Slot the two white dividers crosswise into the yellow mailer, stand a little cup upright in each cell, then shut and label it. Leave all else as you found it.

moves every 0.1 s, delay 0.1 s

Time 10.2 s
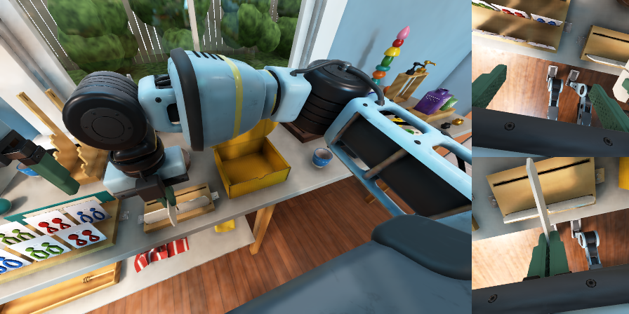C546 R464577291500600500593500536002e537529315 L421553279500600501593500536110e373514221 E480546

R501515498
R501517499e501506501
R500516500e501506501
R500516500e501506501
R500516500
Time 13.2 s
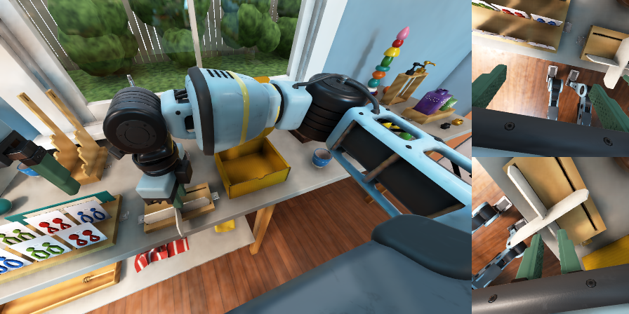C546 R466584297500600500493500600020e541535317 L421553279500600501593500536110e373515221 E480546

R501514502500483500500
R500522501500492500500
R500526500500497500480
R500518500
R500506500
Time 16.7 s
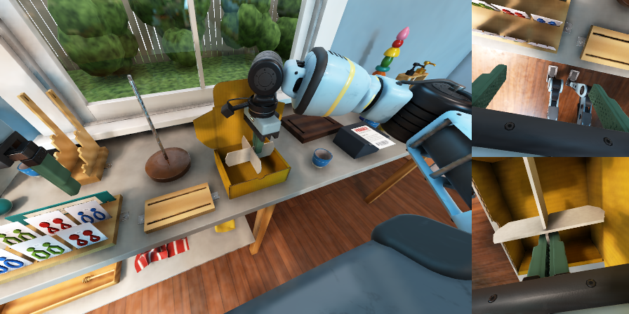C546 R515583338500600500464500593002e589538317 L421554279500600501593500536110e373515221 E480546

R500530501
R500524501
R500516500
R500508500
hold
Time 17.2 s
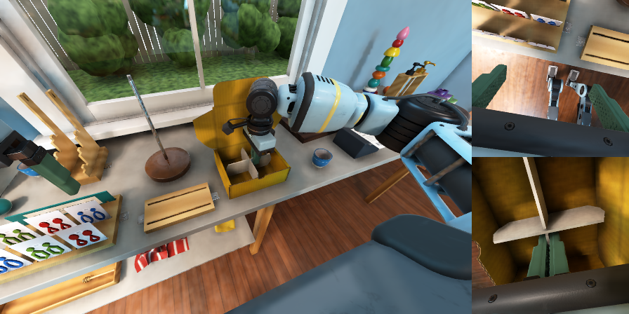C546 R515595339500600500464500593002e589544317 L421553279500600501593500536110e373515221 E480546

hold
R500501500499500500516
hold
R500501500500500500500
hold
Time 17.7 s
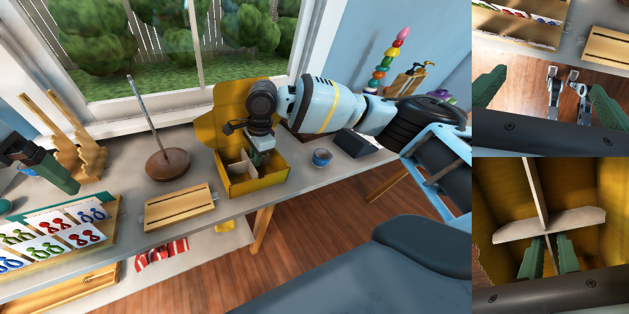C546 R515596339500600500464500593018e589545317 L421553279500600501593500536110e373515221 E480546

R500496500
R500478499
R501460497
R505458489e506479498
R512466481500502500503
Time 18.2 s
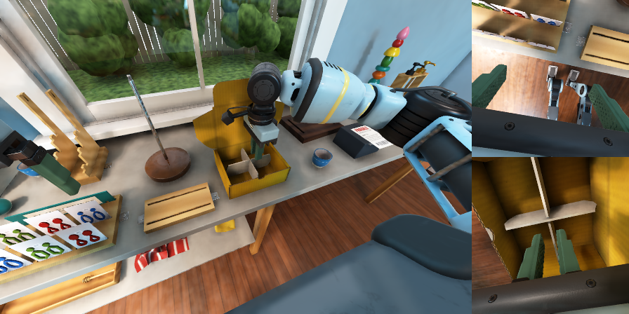C546 R515584337500600500464500593018e589541317 L421553279500600501593500536110e373515221 E480546

R525479482501511503500
R537491489502521507500
R548500496503528509500
R553503501503531510503
R553503505504532510500
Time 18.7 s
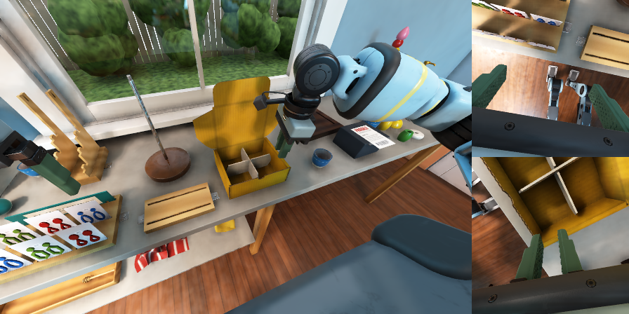C546 R534577331490599506497494600024e608538309 L421553279500600501593500536110e373515221 E480546

R550503507504531510500
R548504508504530511500
R547506510504530511500
R550508510503531511500
R554511508503531510500
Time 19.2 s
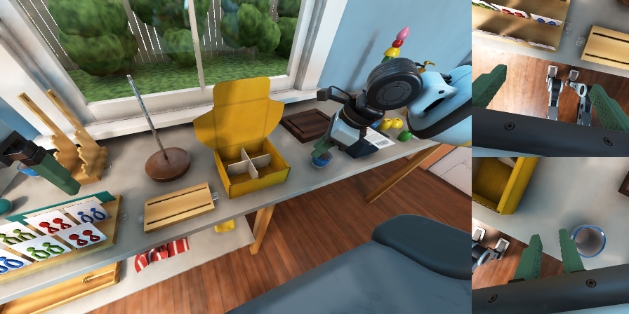C546 R561580336478595523554493584024e634540284 L421553279500600501593500536110e373515221 E480546

R555514507504532510500e525498447
R550514506504530509500e517500455
R531508504502519506500
R511502501
hold
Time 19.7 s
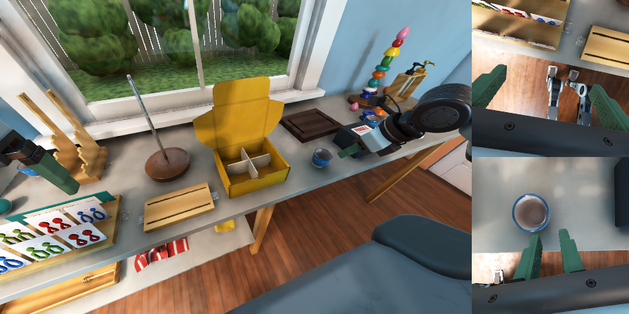C546 R584585339478590538587501550024e646539259 L421553279500600501593500536110e373515221 E480546

hold
R492504513
R485509525
R485513526
R489515519
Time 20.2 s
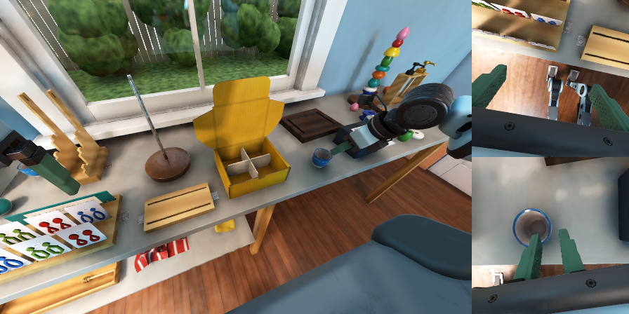C546 R580587346478590537586500550024e644540266 L421553279500600501593500536110e373515220 E480546

R494518510
R498521503
R500514500
hold
hold
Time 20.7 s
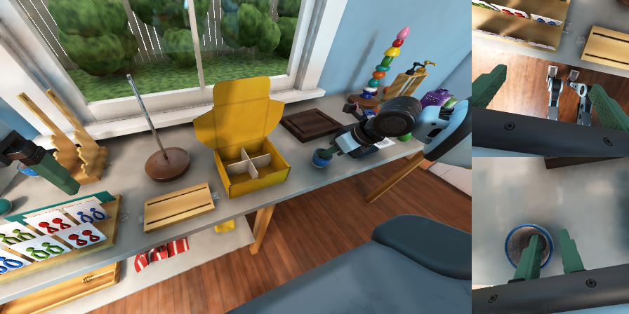C546 R578596350478590537586500550024e641541272 L421553279500600501593500536110e373515221 E480546

R500500500500500500476
hold
hold
hold
hold
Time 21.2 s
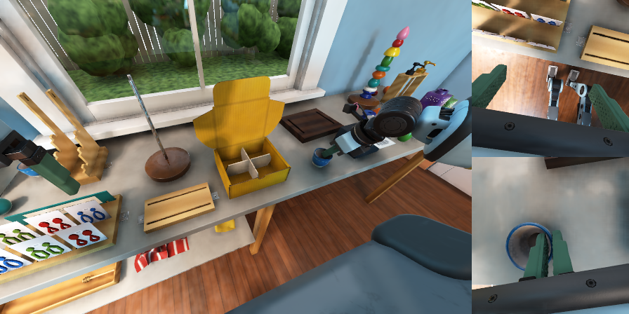C546 R578596350478590538586500550008e641541271 L421553279500600501593500536110e373515221 E480546

hold
R501478501
R500455501
R496446499
R489452496
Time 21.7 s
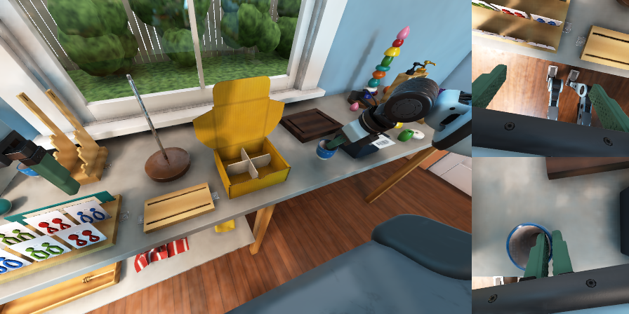C546 R578583350478590538586500550007e641540271 L421553279500600501593500536110e373515221 E480546

R474466490
R459480483
R449489479500497499500
R445493477500494500500e482496530
R446498477500494500500e479495530 Le500499499
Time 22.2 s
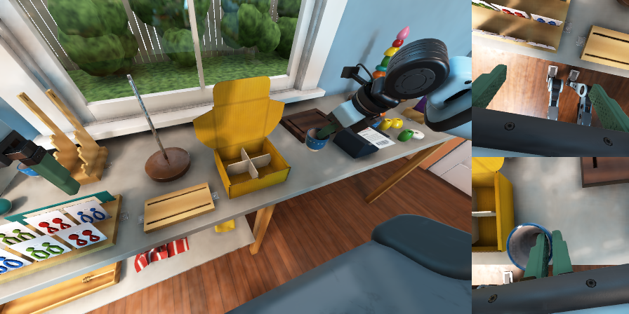C546 R555570340477590537584500554007e634539284 L421554279500600501593500536110e373515221 E480546

R449502477500498500500e476496532
R450506477500509500500e467497538
R450507478500519500500
R466506485500516501500
R487503494500507501500
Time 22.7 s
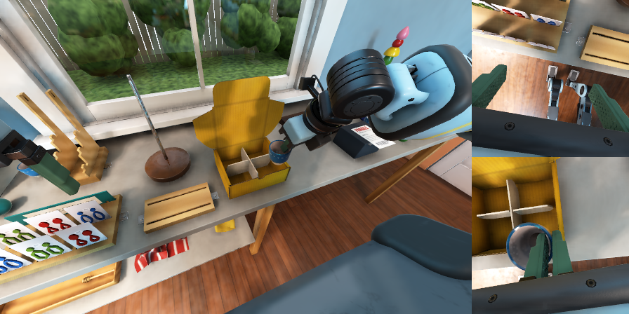C546 R530572329483590540592499540007e616537304 L421553279500600501593500536110e374514220 E480546

hold
R501500500
R499500501
R495502513
R490503529
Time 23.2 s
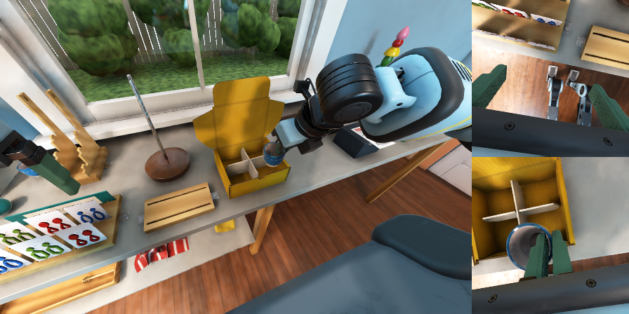C546 R529572329483590540592500538007e615537304 L421553279500600501593500536110e373514220 E480546

R486504537
R485505539
R486507535e484501510
R488510530
R493518519501499500500
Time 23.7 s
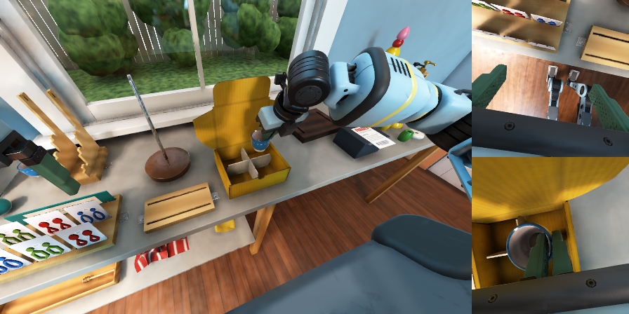C546 R522575348484590540592500538007e606539309 L421553279500600501593500536110e373514220 E480546

R497528508
R500534501
R501534499
R500528499
R500520500
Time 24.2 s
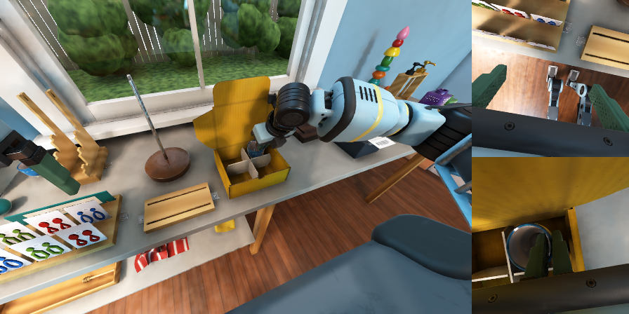C546 R521591352483590540592500539007e605545310 L421553279500600501593500536110e373514220 E480546

R500511500
Re500498500
hold
hold
R500501500499500500510
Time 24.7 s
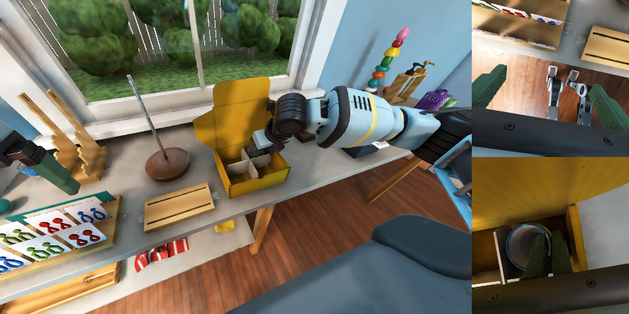C546 R521595352483590541592500539007e605547310 L421553279500600501593500536110e373514221 E480546

R500497500499500500507
R500478500
R503459499501499500505
R516460496502491500500
R531473494502482501506
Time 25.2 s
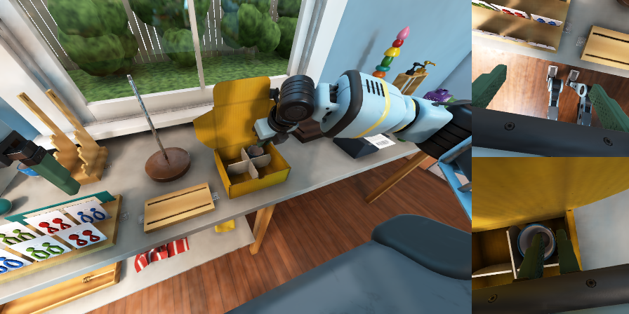C546 R522583351482590540591500541019e606544310 L421553279500600501593500536110e373514220 E480546

R540485499502475502500
R541492507502471503500
R534499522502471504500
R527503535502472504500
R523505541502473503500e497502503
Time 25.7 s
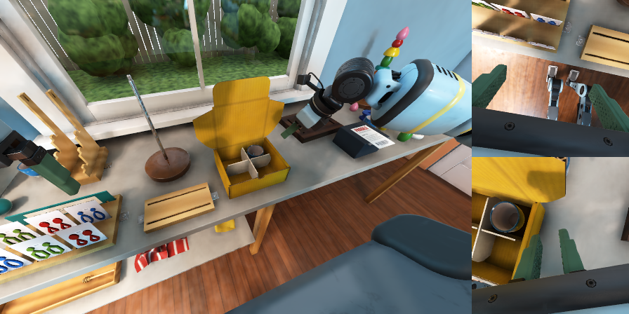C546 R541578357460587530562502579023e625542296 L421553279500600501593500536110e373514221 E480546

R522505543502474503500e488501512
R518505540502474503500
R513504535502475503500
R507504531502477502500
R497506528502481501500
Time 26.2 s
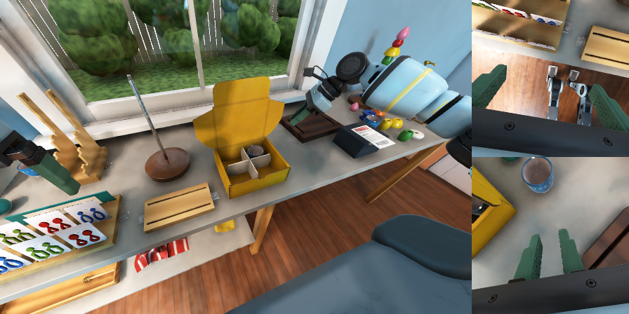C546 R551580378445583509519502598023e617544303 L421553279500600501593500536110e373514220 E480546

R485506526502486501500
R472507521501491500500
R461507516501493499500
R455506512501494499500
R457505509500495500500
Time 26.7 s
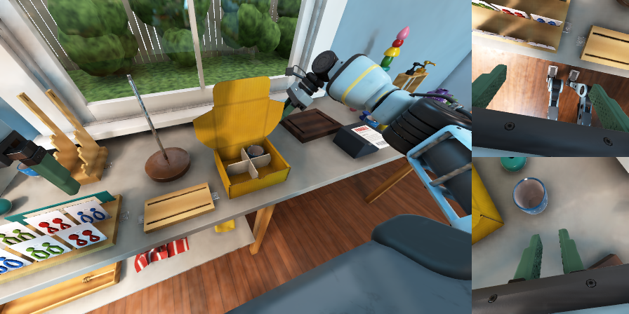C546 R537584389443582498496500600023e593545315 L421553279500600501593500536110e373514220 E480546

R473504506500497500500
R491501502
hold
R501500500
hold
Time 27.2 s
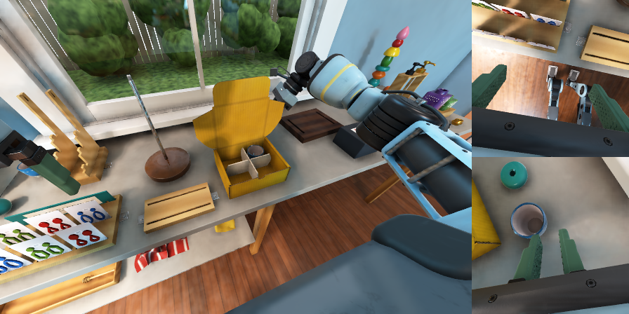C546 R528585391444582496493500600023e580545319 L421553279500600501593500536110e373514221 E480546

R497501500
R486504497500498500500
R474509493500496500500e490502501
R473513493500496500500
R480515495
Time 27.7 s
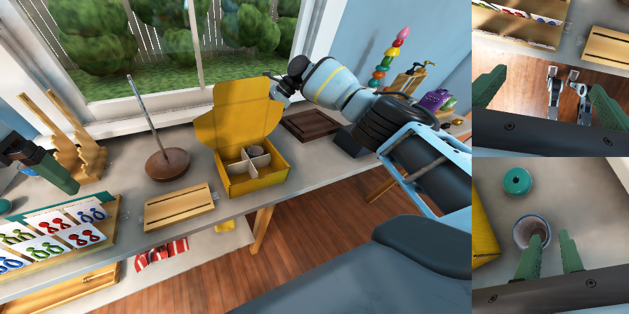C546 R521588389444583494489500599023e578546319 L421553279500600501593500536110e373514220 E480546

R489519497500499500500
R497521499
R500514500
hold
R500500500
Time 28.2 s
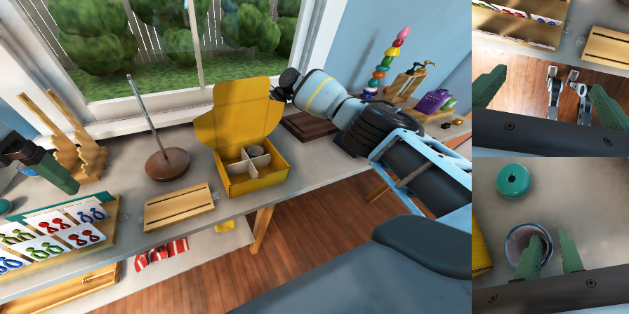C546 R517596388444583493488500599023e575550319 L421553279500600501593500536110e373514220 E480546

R500500500500500500476
hold
hold
hold
hold
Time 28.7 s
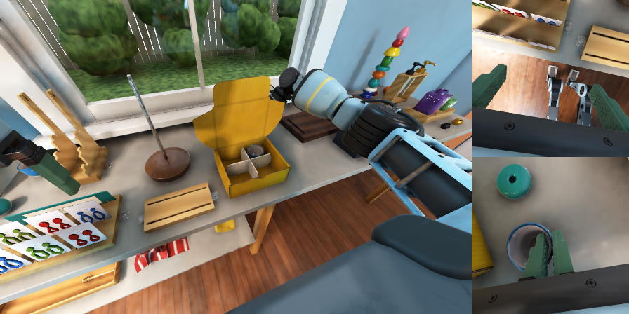C546 R517596388444582493488500599008e575550319 L421553279500600501593500536110e373514221 E480546

hold
R507486504
R516472507500501500500
R530471509500503500500
R542480510500505500500
R548485507500506500500
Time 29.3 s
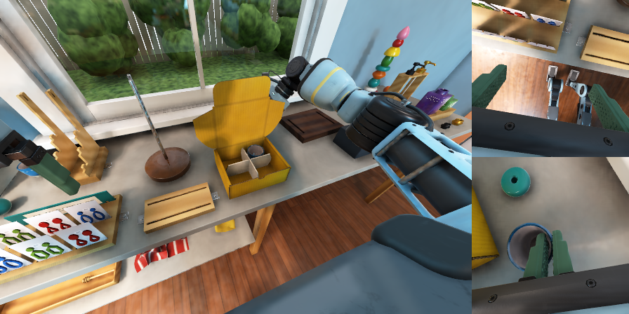C546 R524587390444583494490500599008e577546320 L421553279500600501593500536110e373514220 E480546

R545486501500507500500e537494491
R535488493500509500500e547497485
R525490486500512500500e551498482
R520491481500514500500e551500478
R516490476500515500500
